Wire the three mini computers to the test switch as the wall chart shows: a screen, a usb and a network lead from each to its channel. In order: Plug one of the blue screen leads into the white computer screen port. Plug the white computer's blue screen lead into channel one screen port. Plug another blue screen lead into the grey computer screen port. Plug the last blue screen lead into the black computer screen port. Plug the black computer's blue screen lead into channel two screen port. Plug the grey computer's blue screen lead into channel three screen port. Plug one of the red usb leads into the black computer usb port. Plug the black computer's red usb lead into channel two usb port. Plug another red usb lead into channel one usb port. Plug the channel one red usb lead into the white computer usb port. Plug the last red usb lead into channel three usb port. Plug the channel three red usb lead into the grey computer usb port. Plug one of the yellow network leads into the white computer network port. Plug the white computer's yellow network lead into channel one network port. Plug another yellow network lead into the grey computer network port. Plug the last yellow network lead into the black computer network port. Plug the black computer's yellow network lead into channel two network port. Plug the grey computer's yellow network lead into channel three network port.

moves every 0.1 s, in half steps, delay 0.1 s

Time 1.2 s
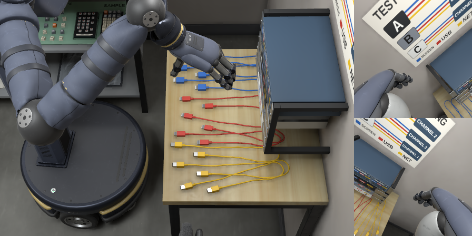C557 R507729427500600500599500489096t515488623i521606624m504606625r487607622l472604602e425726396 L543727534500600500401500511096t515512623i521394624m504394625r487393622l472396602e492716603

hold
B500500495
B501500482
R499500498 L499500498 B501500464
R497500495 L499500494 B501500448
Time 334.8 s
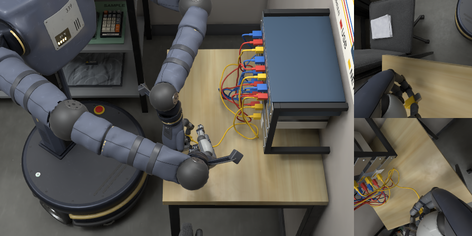C557 R508803435488519597534593486014t515526624i515568626m506544574r490540566l479539560e431761420 L500830450563571530546434559004t518467607i518442609m506455563r490458556l478458551e506772523

R492534533493480488500 L500492529517532497500
R490534532496480485500 L501492527517532497500
R491536530499480480500 L502492528518532495500
R491536530504482476500 L501490527518532495500
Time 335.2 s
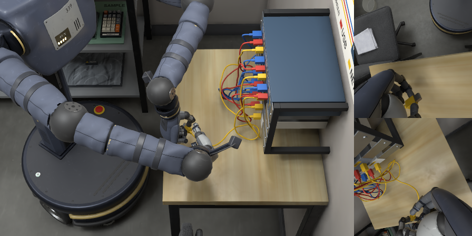C557 R506811442475525593545589488014t515526624i515568626m506544574r490540566l479539560e430762418 L500828456572566522556426538004t518467607i518442609m506455563r490458556l478458551e507770525

R490538532506482473500 L500490529518532495500e506480509
R490536532506482470500 L500492529517532497500
R491530528505486475500 L502492526514528497500
R494522520505490482500 L502494518511520498500
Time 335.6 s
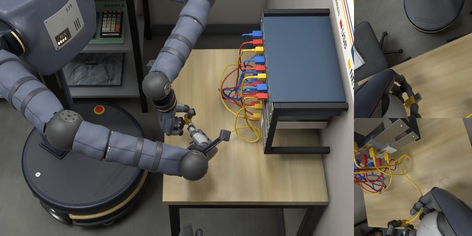C557 R504819448467527590563578499014t515526624i515568626m506544574r490540566l479539560e426767415 L500826462578561512560421514004t518467607i518442609m506455563r490458556l478458551e509767528

R497514512505494489500 L500496510508512498500
R498506506
hold
hold
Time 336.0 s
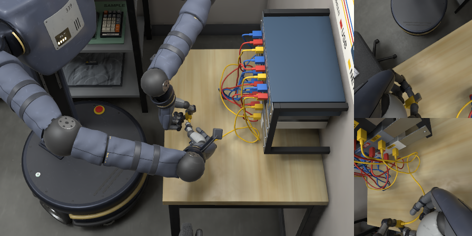C557 R503821451466527590568573504014t515526624i515568626m506544574r490540566l479539560e426769414 L501826463579560508560420505004t518467607i518442609m506455563r490458556l478458551e509766528

R497502512498498499500
R492504526497494498500
R488506535496494499500
R488506535496496499500t500503501i500495500
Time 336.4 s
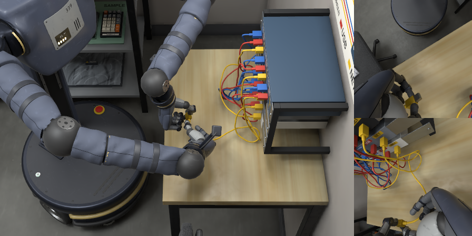C557 R501822455463529588568573504014t515526624i515568626m506544574r490540566l479539560e425768414 L501826463579560509560420506004t518467607i518442609m506455563r490458556l478458551e509766528

R489506531t500504501i500494500
R489506524i500494500
R492504516t500503500i501493499
Rt499497500i500493499
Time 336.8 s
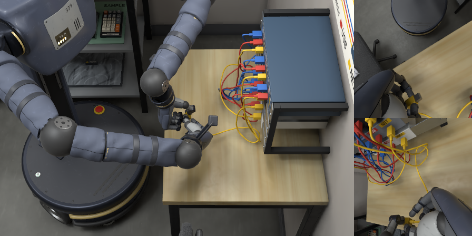C557 R500823460463530588569573504004t516533624i516562626m506544574r490540566l479539560e424767413 L500826464579560508560420505004t518467607i518442609m506455562r490458556l478458551e509766528

Rt499497500i500494500
R498502503503500499500t500504499i501493498l500500499
Rt501519494i503481492m500500497r500500497l500500498
Rt503531487i506470484l501500497
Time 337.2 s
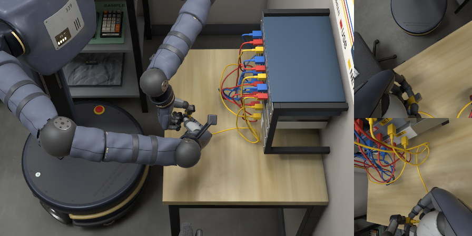C557 R500823460463529588569572505002t516533624i516558626m506544574r490540566l479539559e424768413 L500826464579560508560420505004t518467607i518442609m506455562r490458556l478458551e509766528

Rt504534484i507467482m500500497r500500497
R498500503502502501500i507468482m500500497r500500497l501501497 L503500499t500490495i502511493r500499499
Rt504532484m500500497r500500497 Lt500497498i501504498r500499500
Rt504533484i507467482m500500497r500500497l500500498 L503500499498500499500t500501500i500499500r500501500
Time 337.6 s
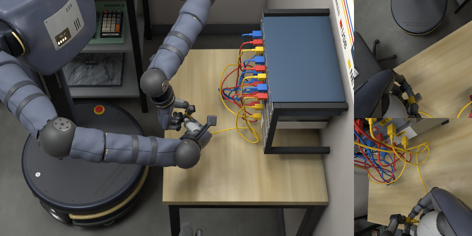C557 R500823460464529589569572504000t515536624i516557625m506544570r490540562l479540556e423768412 L500826464579560508560420505004t518467607i518442608m506455562r490457556l478458551e509766528

Rm500500497r500500497l500500498 Lt500503500i500498500r500501500
Lt500504500i500497500
Rm500500497r500500497l500500498 Lt500505501i500496500
L500498500499502502500t499506501i499491499m500501505r500501502l501502502
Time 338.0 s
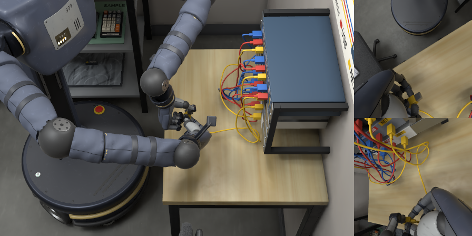C557 R500823460464529589569573505000t516536624i516557625m506544567r491540560l479540554e423768412 L501826463580560508560420506008t518470606i518439609m506455562r490458556l478458551e509766528

Rm500500497r499501498l500501498 L488490499t499503500i499493499r500501506l500501503
L477482499500500500500m500501511r500501505l500501504
L463474497m500500508l500501503
Rm500501498r500501499l500501499 L457470495501498498500m500500506r500500502l501503504
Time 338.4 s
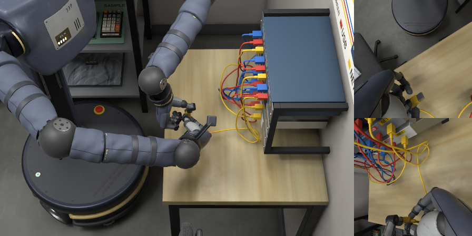C557 R499823460464529589569573505000t516536624i516557625m506544564r490541557l479541552e423768412 L497823463579560507560420506015t518474607i517431608m506457570r490459561l478459555e508765526

L466474496i500501500r500500502l501501504
L478482497l501501503
Rr500501499 L488490499r500500502
Lr500500502l500500501
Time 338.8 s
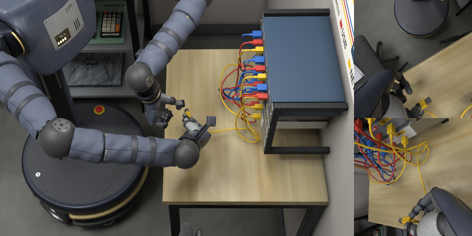C557 R499823460464529589569573505000t516536624i516557625m506545563r490542557l478542551e423768412 L491818462580560508559420506015t518474607i517432608m506457574r490459563l479461559e506763524

hold
Lr500500502
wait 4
L500500500
hold
hold
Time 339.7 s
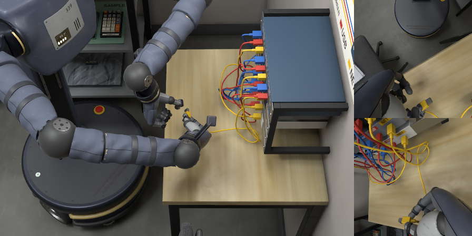C557 R499823460464529589569573505000t516536624i516557625m506545563r490543556l478542551e423768412 L491818462580560508559420506015t518474607i517432608m506457574r491460566l479461560e506763524

hold
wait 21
R504494498504506501500
R509488494508514503500
R514482490514524505500
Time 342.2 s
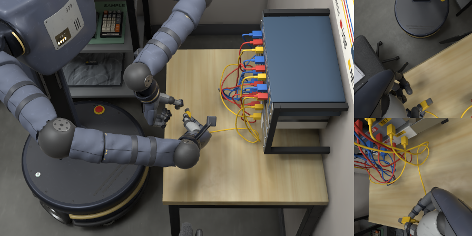C557 R500822460466527590568573504000t516536624i516557625m506545563r490543556l478542551e422768411 L491818462580560508560420506015t518474607i517432608m506457574r491460566l479461560e506763524

R518478488518530505500e480498484
R519476486520534506500
R519474486520534506500
R519474486521534505500
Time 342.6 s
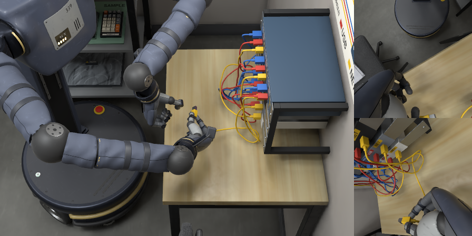C557 R506816457490511599565576498000t516536624i516557625m506545562r490543556l478542551e417768408 L491818462580560508560420506015t518474607i517432608m506457574r491460566l479461560e506763524

R520476489519534504500
R520476489520534506500
R520474489519532508500
R520474489518532510500
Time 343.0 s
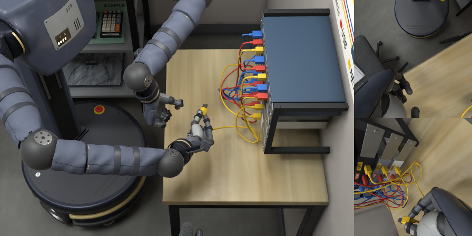C557 R510811455511498599561579494000t516536624i516557625m506545562r490543556l478542551e412769404 L491818462580560508559420506015t518474607i517432608m506457574r491460566l479461560e506763524

R521474490518532510500
R520474489518532512500
R518474491517532514500
R520474492516532516500e494466498
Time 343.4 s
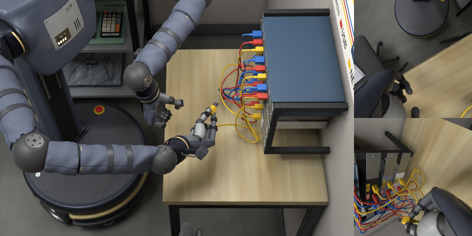C557 R515805453535488593553585491000t516536624i516557625m506545562r490543556l478542551e408766402 L491818462580560508559420506015t518474607i517432608m506457574r491460566l479461560e506763524

R520472492518530517500e499462502
R520472492516528518500
R520472492515528520500
R522472493517528521500
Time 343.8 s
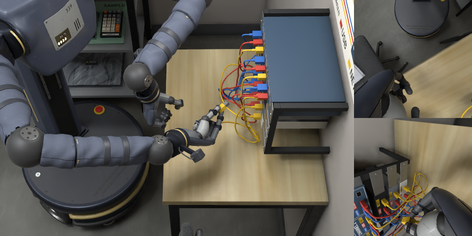C557 R521799450557483581539592492000t516536624i516557625m506545562r490543556l478542551e408757403 L491818462580560508559420506015t518474607i517432608m506457574r491460566l479461560e506763524

R521472495516528523500
R522472493516528523500
R522470493516528523500
R523472494516528523500
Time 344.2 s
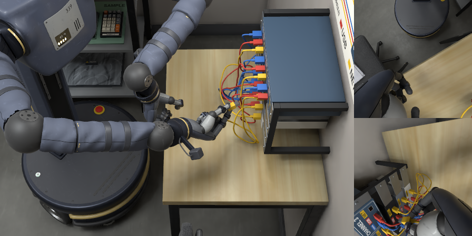C557 R526793448575485565522598497000t516536624i516557625m506545562r490543556l478542551e411745408 L491818462580560508559420506015t518474607i517432608m506457574r491460566l479461560e506763524

R526472494515530520500
R536478498515530520500
R543486500515530517500
R540492501511526512500
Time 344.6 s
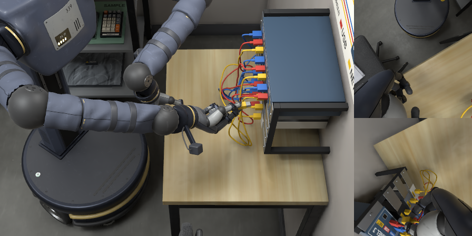C557 R533788446589491545507600506000t516536624i516557625m506545562r490543556l478542551e418733418 L491818462580560508559420506015t518474607i517432608m506457574r491460566l479461560e506763523

R533498501509520508500
hold
R504500501
hold
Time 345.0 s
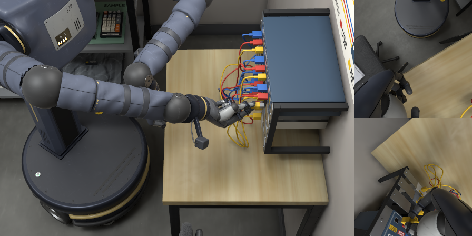C557 R539788446594494534503599511000t516536624i516557625m506545562r490543556l478542551e422731422 L491818462580560508560420506015t518474607i517432608m506457574r491460566l479461560e506763524

hold
hold
R507500500499500502500
R513500499498500503500
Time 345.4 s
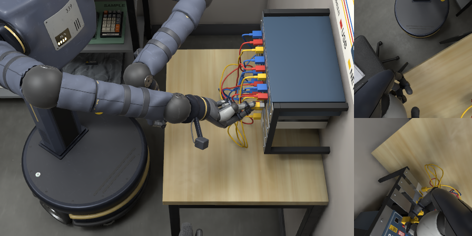C557 R540788446594494534502599510000t516536624i516557625m506545562r490543556l478542551e422731423 L491818462580560508559420506015t518474607i517432608m506457574r491460566l479461560e506763524

R514498500
R513500499
R513500499
R511500498e507512497
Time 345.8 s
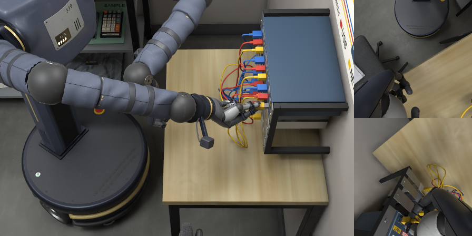C557 R543788446594495535501600510000t516536624i516557625m506545562r490543556l478542551e425732425 L491818462580560508559420506015t518474607i517432608m506457574r491460566l479461560e506763524

Re502510494
hold
hold
hold
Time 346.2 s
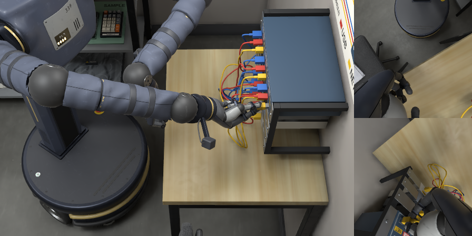C557 R543788445594495535501600510000t516536624i516557625m506545562r490543556l478542551e425733424 L490818462580560508559420506015t518474607i517432608m506457574r491460566l479461560e506763524

R508498498504502501500
R514498497507502500500
R520498499506500499500
R523498499
R526498498e514518505
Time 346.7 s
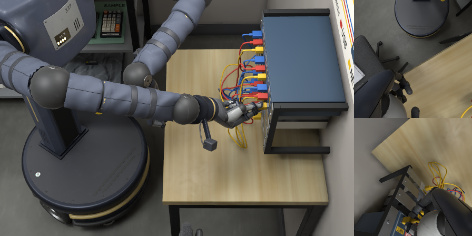C557 R544788445594494534501599513000t515536623i516557625m506545562r490543556l478542551e426735424 L490818462580560508559420506015t518474607i517432608m506457574r491460566l479461560e506763523

R528498498e514518505
R526498498
hold
hold
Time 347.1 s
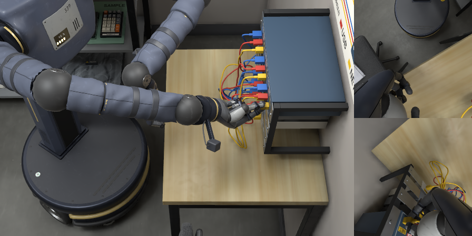C557 R546788445594494535501599513000t514536623i516558625m506545562r490543556l478542551e427737424 L490818462580559508559420506015t518474607i517432608m506457574r491460566l479461560e506763523

hold
R514498497
R506498499
R500498500
R497498501t504531486e492500490
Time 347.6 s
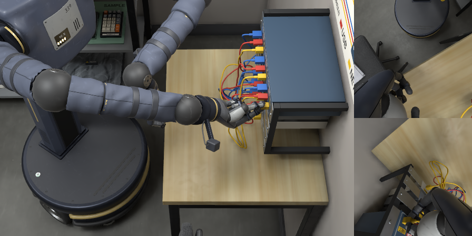C557 R545788445594494534501599513000t515536623i516558625m506545562r490543556l478542551e426736423 L491818462580560508559420506015t518474607i517432608m506457574r491460566l479461560e506763524

R497498501t503521492i505477489m500500502r500499502l500499501
R498498499500502500500t501499499i501500498m500499507r500498506l501498503 L498500499
Rt500483501i499516500l501498507
R498498499500502500500t499481501i499518500m500499509r500499508l500499504
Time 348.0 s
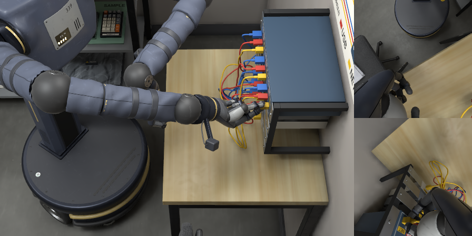C557 R545788445594494534501599513004t515533623i516561625m507544568r490541561l479540554e426736423 L491818462580560508559420506015t518474607i517432608m506457574r491460566l479461560e506763523

Rt500482501i499518501m500500507r500499506l500499503
R496500499t500493500i500507500m499499506r500500504l500500502
R482500495496496499500t500499500i500501500m499500505
R462500489493492500500l500500502 L502500501
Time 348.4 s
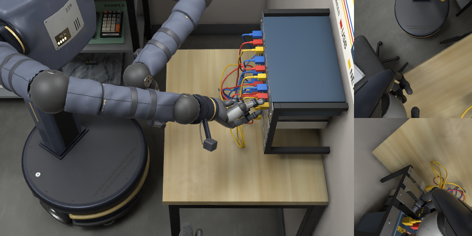C557 R543788445594495534501599512028t515517624i515577625m506543575r490540567l478539558e424735422 L491818462580560508560420506015t518474607i517432608m506457574r491460566l479461560e506763523

R438500482490488500500m500501500r500500499
R418498478489486502500t500499500i500501500m500500499
R406494477489486502500t500499500m500500498
R403490480489484502500
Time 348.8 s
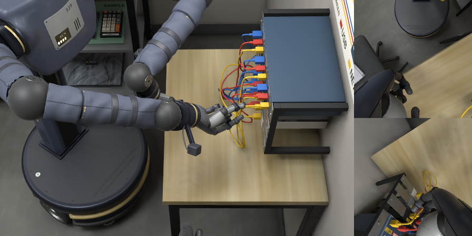C557 R527788440590498543500600505028t515517625i515577625m506543576r490540566l478539559e411731414 L491818462580560508559420506015t518474607i517432608m506457574r491460566l479461560e506763523

R416490474486482503500
R438488470484480502500
R468490469486480503500i500499500
R490494472489484502500e488512489
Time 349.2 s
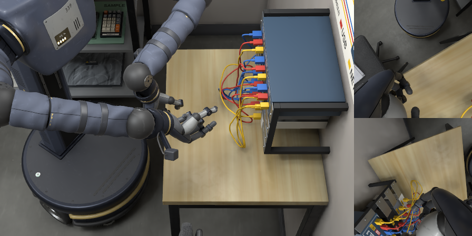C557 R513785435584504554499600494028t515517625i515577625m506543575r490540566l478539559e399728408 L491818462580560508559420506015t518474607i517432608m506457574r491460566l479461560e506763524

R500496483492490502500e497512493
hold
hold
hold
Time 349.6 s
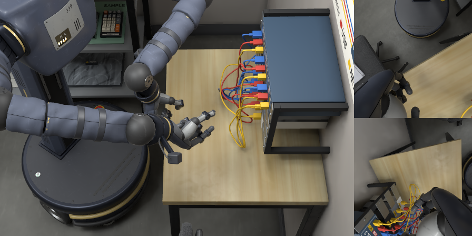C557 R513785433581507558499600490028t515517625i515577625m506543575r490540566l478539559e398730408 L491818462580560508559420506015t518474607i517432608m506457574r491460566l479461560e506763524

hold
hold
hold
hold
